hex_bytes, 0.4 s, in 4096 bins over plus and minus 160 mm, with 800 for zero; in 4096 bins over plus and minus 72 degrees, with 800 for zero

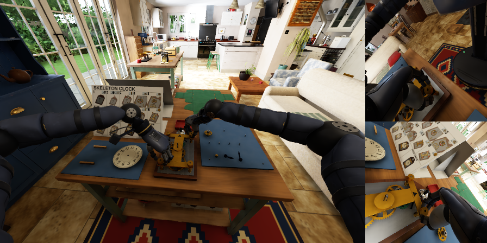R 47 429 469, 1 100 0, -58 1 81, 16, tips 15 32 124, 24 62 125, 6 63 125, -10 42 57, -22 41 51. L -92 429 309, 0 100 1, -93 0 37, 28, tips 15 -25 124, 24 -69 125, 7 -68 125, -10 -40 66, -21 -40 59. Base. Camera 516, 0 60 80, 100 0 0

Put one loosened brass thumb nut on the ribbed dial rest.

7F88017EF7FC7FA41AFD88008008008008008008008008008008008008008008007F97FE801806800BDFB4280080080080080080080080080080080080080580D804800800800
